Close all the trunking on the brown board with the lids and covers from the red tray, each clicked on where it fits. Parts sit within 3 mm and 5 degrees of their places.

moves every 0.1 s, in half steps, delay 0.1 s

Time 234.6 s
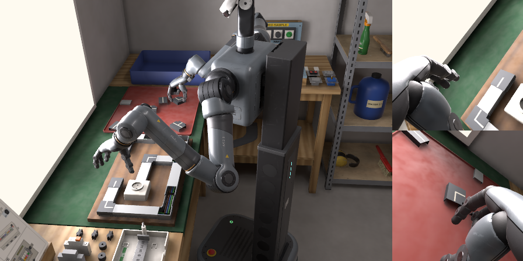C532 R469740699503600498407503537032t517513623i527580625m506544575r487541567e567654721 L424706517500600500587500451096t517513622i529394623m506393625r482393621e512713502

R514506593501578504500i500501500e500508502
R514508593503574503500e490508502
R513516589502568502500
R511524579502560502500
R508536558502540500500
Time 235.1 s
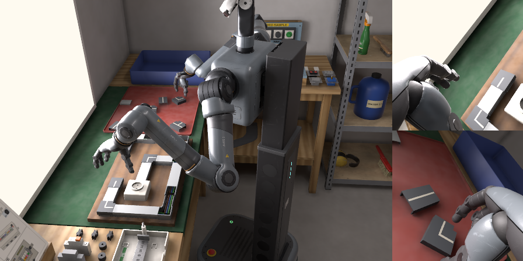C532 R473743724499600499451500587036t517511623i527582625m506544575r487541567e566655721 L424706517500600500587500451096t517513622i529394623m506393625r482393621e513713502

R506536536502520500500
R503524516
hold
hold
hold
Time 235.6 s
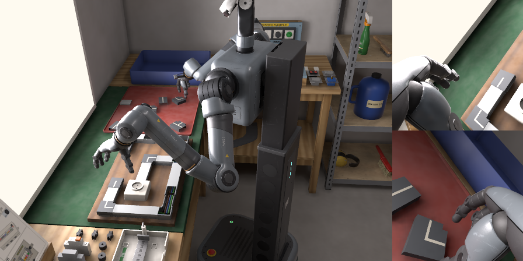C532 R474749730499600500464499593036t517511623i527582625m506544575r487541567e563660721 L424706517500600500587500451096t517513622i529394623m506393625r482393621e513713502

hold
Re506512499
Re516528497
R500500500e515538495
Re517534494
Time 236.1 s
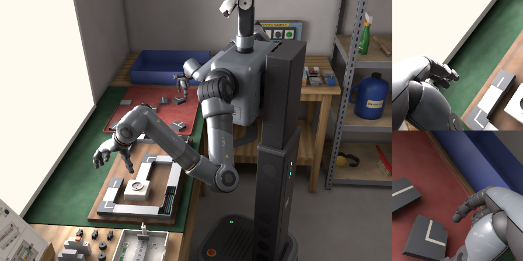C532 R474749730500600500464499593036t517511623i527582625m506544575r487541567e565663721 L423706517500600500587500451096t517513622i529394623m506393625r482393621e513713502

Re515536493
Re517534492
hold
hold
R500500500
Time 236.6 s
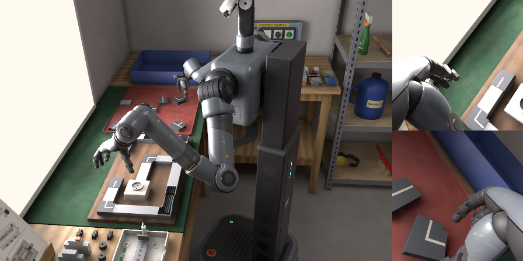C532 R473749730499600501464499593036t517511623i527582625m506544575r487541567e568671719 L424706517500600500587500451096t517513622i529394623m506393625r482393621e513713502

hold
hold
R502520500
R502538498500502498500
R502538498
R500526500
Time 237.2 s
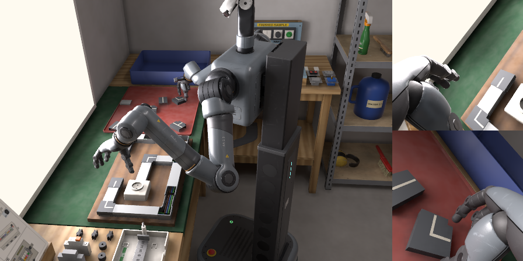C532 R474754730500600500464500593036t517511623i527582625m506544575r487541567e568673718 L424706517500600500587500451096t517513622i529394623m506393625r482393621e513713502

R500514500
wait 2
Rt500503500i500497500
Rt500505500i500495500
Rt500505500
Rt500504500i500495500
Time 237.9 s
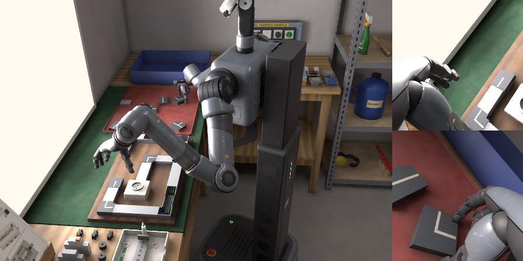C532 R474757730500600500464500593033t517513623i527580625m506544575r487541567e567676718 L424706517500600500587500451096t517513622i529394623m506393625r482393621e513713502

Rt500503500i500495500
Rt500503500i500499500
Rt500510499i499490498m500500499r500500499
Rt501523495i498478494m500500497r500500497
R500496500t503533491i497468489
R500474500500498500500m500500497r500500497
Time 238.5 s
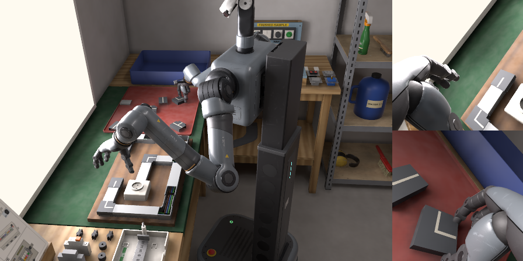C532 R474757730500600500464500593026t516517623i526575624m506544574r487541566e567676718 L424706517500600500587500451096t517513622i529394623m506393625r482393621e513713502

R499450494500492500500t506533491i497467489m500500497r500500497
R490438472500476500500m500500497r500500497
R478436443500456500500m500500497r500500497
R467452415500440500500
R463472395500430500500t508534490m500500497r500500497
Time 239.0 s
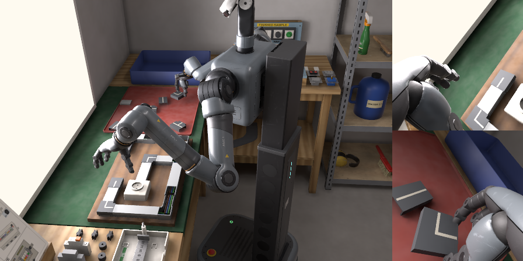C532 R471744724500600501448500585024t513518623i526574625m506544569r487541561e570669719 L424706517500600500587500451096t517513622i529394623m506393625r482393621e513713502

R465488387500426500500
R472498387500424500500e484500501
R476502389500424500500t508534490m500500497r500501498e480500502
R481500392500424500500e476496503
R487500390498424500500
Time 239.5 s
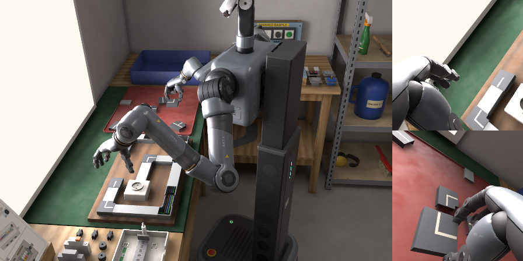C532 R463741697500600501408499540024t514518623i526574625m506544566r487541558e567668720 L424706517500600500587500451096t517513622i529394623m506393625r482393621e513713502

R491502391498424498500
R497502390500424498500
R501500389500426500500
R505500389498426500500
R510500385498424498500
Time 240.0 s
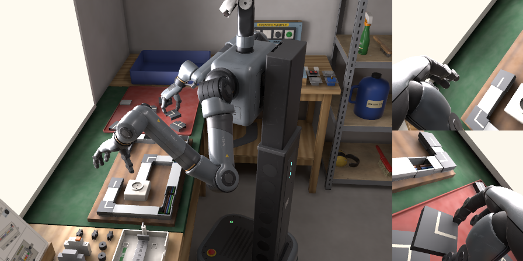C532 R460741668500600501405500470025t515518623i526574625m506544564r487542557e556667720 L424706517500600500587500451096t517513622i529394623m506393625r482393621e513713502

R515502382500426498500
R522502383500428500500
R525504396500438500500e420490478
R524508413500452500500
R521512434500472500500
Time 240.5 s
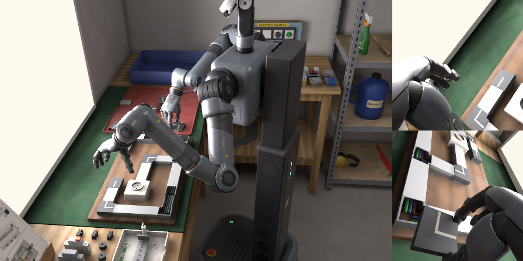C532 R465741634499600500449499414025t515518623i526574625m506544564r487542557e535665717 L423706517500600500587500451096t517513622i529394623m506393625r482393621e513713502

R515514454500486498500
R509510476t508534490m500501500r500501499
hold
hold
hold
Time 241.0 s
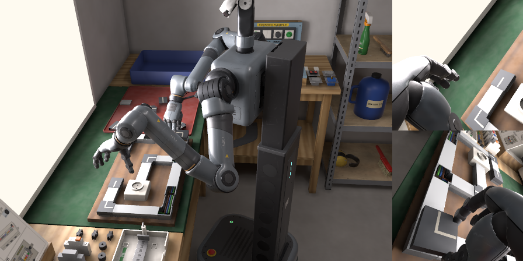C532 R468744623500600500462500407025t517518623i526574625m506545564r486543556e527668713 L423706517500600500587500451096t517513622i529394623m506393625r482393621e513713502

R508508507491502506500
R513514512484502510500
R510516510489502506500
R503514503
R495508495
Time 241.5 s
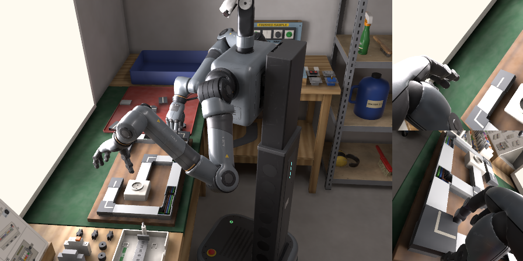C532 R470746625495600492461491408025t517518623i526574625m506545564r486543556e533670715 L424706517500600500587500451096t517513622i529394623m506393625r482393621e513713502

R490502492
R492502493
R497506497502500498500
R500506498505500493500
R500508498508500490500
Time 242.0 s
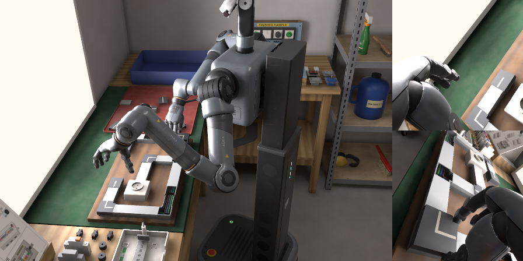C532 R469748624496600493461492408025t517517623i526574625m506545564r486543556e531671714 L424706517500600500587500451096t517513622i529394623m506393625r482393621e513713502

R498510498509500492500
R500508500505500493500
hold
R500502502502502500500
hold
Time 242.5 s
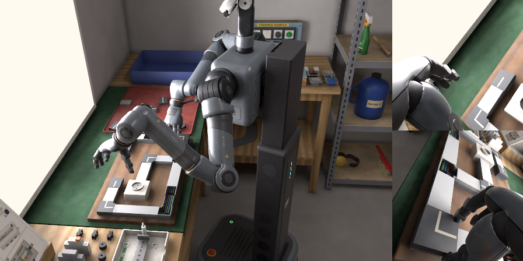C532 R469750624503600498462499408025t516518623i526574625m506545564r486543556e527671713 L423706517500600500587500451096t517513622i529394623m506393625r482393621e513713502

R500500500
hold
Rt506526494i498475493
Rt502509499i499491499
Rt500499500i500501500
Rt500499500i500501500
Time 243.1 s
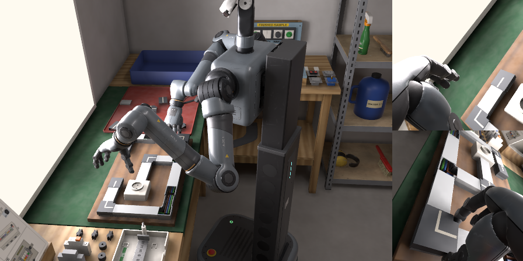C532 R469750624503600499461500408026t516517623i526574625m506545564r486543556e527671713 L424706517500600500587500451096t517513622i529394623m506393625r482393621e513713502

Rt500498500i500501500
Rt500498500i500501500
Rt501494500i501505500m500500502r500499502
Rt501492500i501510500m500499505r500499505
Rt501495500i501508500m500498507r500498508
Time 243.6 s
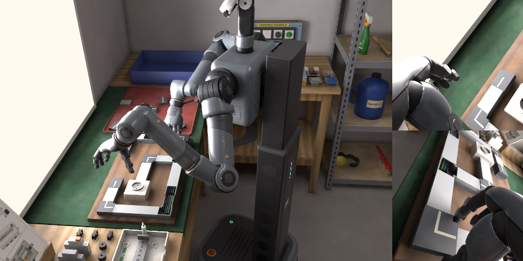C532 R469750624503600499461500408031t515513624i526578625m506545564r486543556e527671713 L424706517500600500587500451096t517513622i529394623m506393625r482393621e513713502

Ri500502500m500499507r500498507
Rm500500506r500499505
R498494500t501501500r500500503
R496484501
R498472500t500501500m500500501
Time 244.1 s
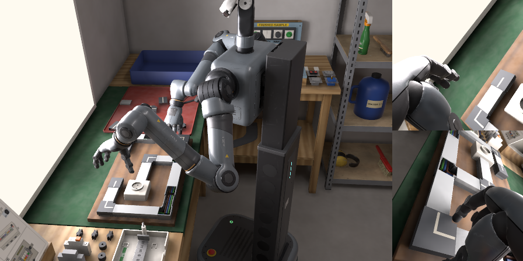C532 R468749624503600499461500408038t516508624i527583625m506543574r487540565e527671713 L424706517500600500587500451096t517513622i529394623m506393625r482393621e513713502

R502466502m500500501r500500501
R519474512508498498500
R538488526516500497500
R546496533518500496500
R544500532518500496500e519478510
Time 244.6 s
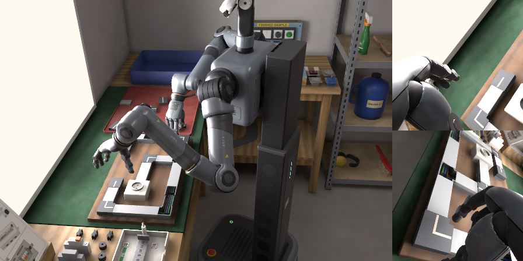C532 R472743627504600504461506408037t517509624i527583625m506544575r487540567e530666715 L423706517500600500587500451096t517513622i529394623m506393625r482393621e513713502

R527510519512500497500
R510522506
R500530500
R498530500
R501532504i500503500
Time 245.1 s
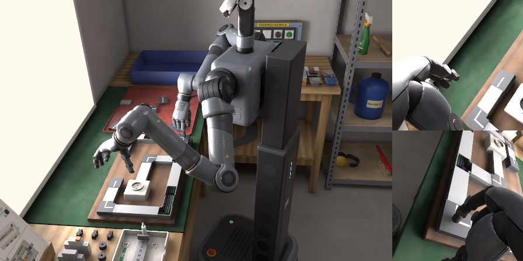C532 R478746631505599512461513409036t517509624i527581625m506544575r487540567e533665716 L424706517500600500587500451096t517513622i529394623m506393625r482393621e513713502

R502534508
R502534510i500507501
R503530512i501509502
R503520512i501510502
R503508512i501511502
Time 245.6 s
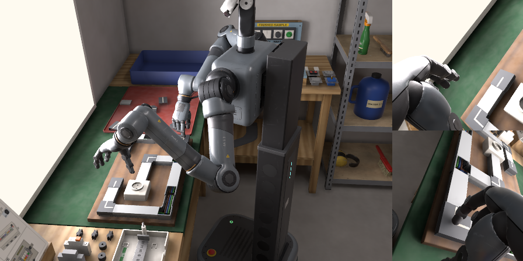C532 R478746630504600509461510408034t517510624i526578623m506544575r487540567e533666716 L424706517500600501587500451096t517513622i529394623m506393625r482393621e513713502

R502496508i501511502
R501488504i501510501
R500488500
Ri500497500
Ri499494499
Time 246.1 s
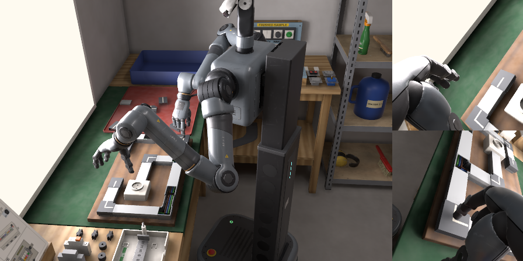C532 R478744631506599512461513409041t517510624i527590626m506544575r487540567e533664716 L423706517500600500587500451096t517513622i529394623m506393625r482393621e512713502

Ri499494499
hold
R500496500i500499500
R500476500
R500460500
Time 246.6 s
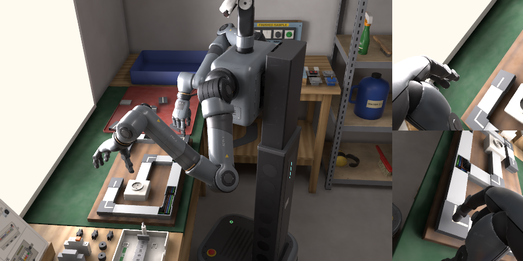C532 R478744631506599513461514409038t517509624i527584625m506544575r487540567e533664716 L423706517500600500587500451096t517513622i529394623m506393625r482393621e512713502

R500470500
hold
hold
hold
Rt500499500i500501500m500500501
Rt500494501i501507501m500501512
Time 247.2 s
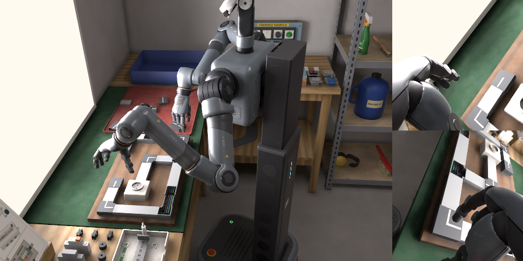C532 R478738631506599513461514409037t517510624i527583625m506544575r487540567e533660717 L423706517500600500587500451096t517513622i529394623m506393625r482393621e513713502

Rt500487501i501515501m500511532
Rt500482499i502516500m500540546
Rt501484497i501515497m500560536
Rm500547517
Rm500530502
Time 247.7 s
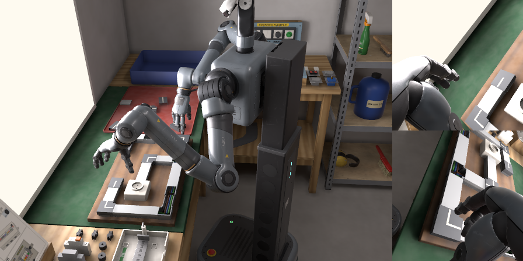C532 R478738631506599513461514409071t516494624i528600625m506565617r487540567e533660717 L424706517500600500587500451096t517513622i529394623m506393625r482393621e513713502

hold
Rt500499500
hold
hold
R499500504t500503501i500501500m500499500
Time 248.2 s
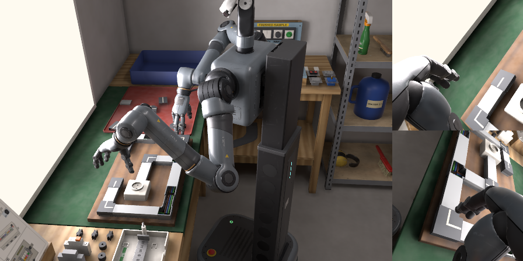C532 R478738631506599513461514409096t517487622i529603625m506607624r487540567e533660717 L424706517500600500587500451096t517513622i529394623m506393625r482393621e513713502

R491500524500506500500t500513502i500496500m500493500
R482500549498514500500t500518502i499490500m500488500
R473502575496520501500i499488500m500487500
R467504595497526503500t500510499i499489499m500488500
R462504610497534503500t499504500i499490500m500488501e550476512
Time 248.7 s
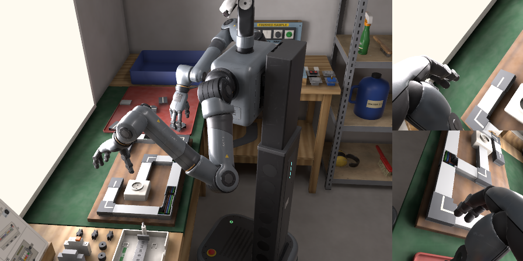C532 R475738641506599511453512413075t517503624i528593625m506596624r487540567e539658719 L423706517500600500587500451096t517513622i529394623m506393625r482393621e513713502

R458504618497540503500t499505500i500495500m500495500e547474508
R455502622495542505500i500496500m500495500
R455504624495544505500t500505500i500499500m500499500
R455504624497544505500t501514499i500493500m500494499r500500498
R457504622497544505500t500502500i500498500m500498500r500500499
